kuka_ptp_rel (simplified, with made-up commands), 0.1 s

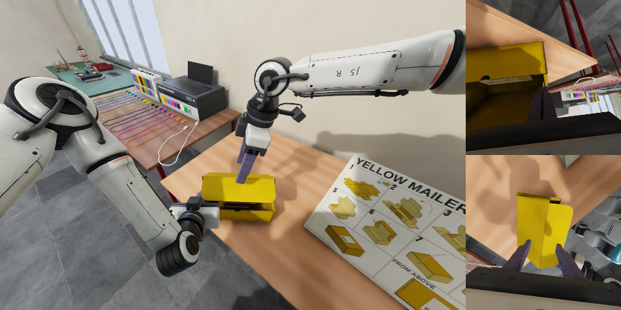R joints 115 18 -111 91 -61 67 -25, 464 -8 234, 0 20 -98, -100 2 1, 66. L joints 100 10 -144 130 -164 92 148, 467 111 114, 87 1 -49, -2 100 -2, 2. Torso joints 398. Base. Camera 153 4 574, 74 3 -67, 4 -100 0

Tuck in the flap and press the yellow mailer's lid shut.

R: PTP_REL {A1 -1.00, A2 -0.57, A3 -0.37, A4 -0.28, A5 -0.65, A6 -0.69, A7 0.00}
L: PTP_REL {A1 0.00, A2 0.03, A3 -0.04, A4 0.02, A5 -0.05, A6 -0.01, A7 0.03}
L: GRIP(0.4)
